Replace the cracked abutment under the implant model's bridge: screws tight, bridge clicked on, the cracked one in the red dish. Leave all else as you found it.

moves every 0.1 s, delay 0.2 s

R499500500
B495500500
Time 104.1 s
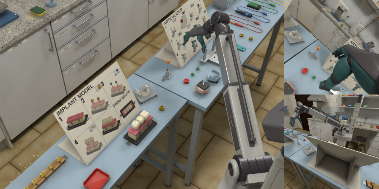C546 R564783611500600500416500554093t515490622i521603619m504605623r487605619l472601598e592743577

B482500500
B467500500
B456499500
B451499500
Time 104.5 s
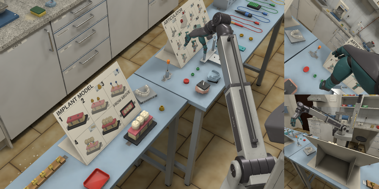C546 R570784607500600500416501554093t515490622i521603619m504605623r487605619l472601598e599743573

B454500500
B464500500
B479500500
hold
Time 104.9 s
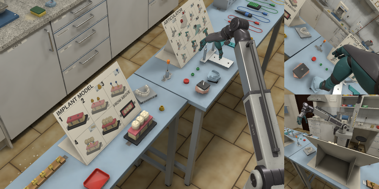C546 R587783596500600500416500554093t515490622i521603619m504605623r487605619l472601598e615743562

hold
hold
hold
hold
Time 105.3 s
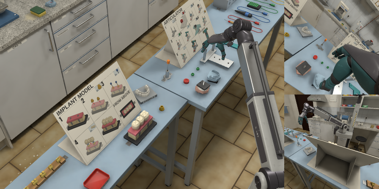C546 R588784596500600500416500554093t515490622i521603619m504605623r487605619l472601598e616743562

hold
hold
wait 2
Re501499500
R499501500
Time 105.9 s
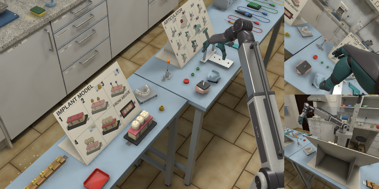C546 R588783596500600500416500554093t515490622i521603619m504605623r487605619l472601598e616743561

Re500500499
Re500500500
Re501497499
Re501498499
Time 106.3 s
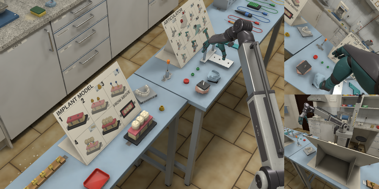C546 R588783596500600500416500554093t515490622i521603619m504605623r487605619l472601598e616742561

Re500499499
Re500498499
Re500498500
Re500497499
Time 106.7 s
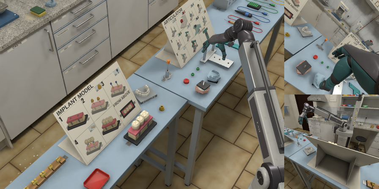C546 R588783596500600500416500554093t515490622i521603619m504605623r487605619l472601598e616742561

Re500497499
R499501501e500498500
Re500497500
Re500497499
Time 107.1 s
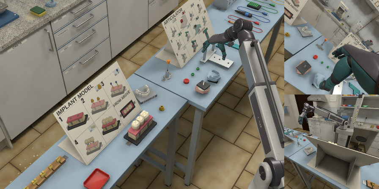C546 R588784596500600500416500554093t515490622i521603619m504605623r487605619l472601598e616740561

Re500497499
Re500497499
Re500497499
Re500497499
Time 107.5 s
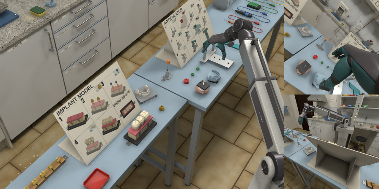C546 R588784596500600500416500554093t515490622i521603619m504605623r487605619l472601598e616739560

Re500497499
Re500496499
Re500497499
Re500498499
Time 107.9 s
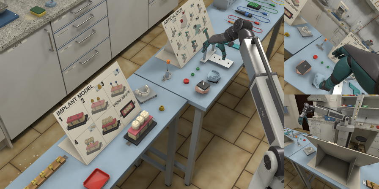C546 R588783596500600500416500554093t515490622i521603619m504605623r487605619l472601598e616738560

R499499500e500497499
hold
Re500499500
hold
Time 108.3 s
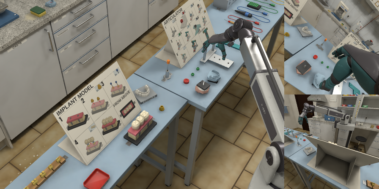C546 R588784596500600500416500554093t515490622i521603619m504605623r487605619l472601598e617737560

R498498501
hold
R499499500
hold
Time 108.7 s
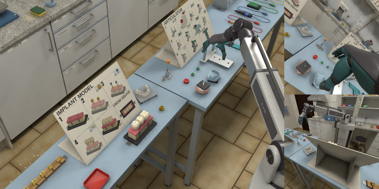C546 R588783596500600500416500554093t515490622i521603619m504605623r487605619l472601598e616737560

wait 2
R495500497t500503500i500497501m500497500r500497500l500498501
R491501492t500506500i500494502m500493500r500494500l500496502
R484502485t500509500i500492502m500491500r500491500l500494503
R477502478500501500500t500510500i500491502m500490500r500490500l500494503
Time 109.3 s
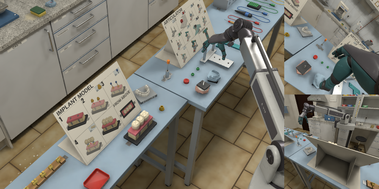C546 R587783595500600500416500554093t515492622i521602620m504603623r488603620l472600599e615737558

R469503471t500511500i500491502m500489500r500489500
R465504466t500510500i500493502m500490500r500490500l501495502
R462504464t500503500i500493501m500495500r500496500l501494503
R462504463500501500500t500501500m500497500r500497500l500494502
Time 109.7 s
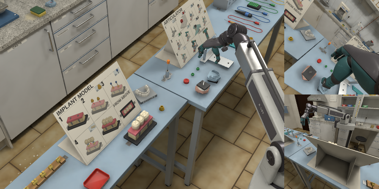C546 R577785584500600500417500555071t515505622i521591622m504590623r488590620l472594602e605738546

R461505463l500499500
R461505463t500502500l500498501
R462504464t500503500i500499500m500498500
R462504463499501501500t501516498i500491500m500494499
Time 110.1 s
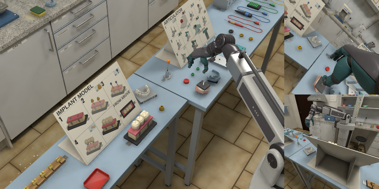C546 R560787568501600501417500556063t515507622i521585623m504586623r488586620l472588604e592740530

R462505463t500501500i500501500m500499500l500502499
R462505463i500503500m500502500l501500500
R461504464500500500500l500499500
R462504464500501500500l500499500
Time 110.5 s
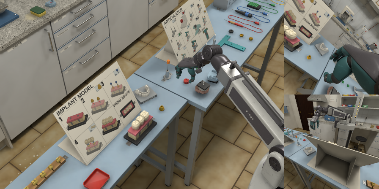C546 R544789551500600500418500557053t515515622i521582623m504583623r488586620l472588605e579742515

R462505463
R462505463l500499500
R462505464l500498501
R462505464499501501500
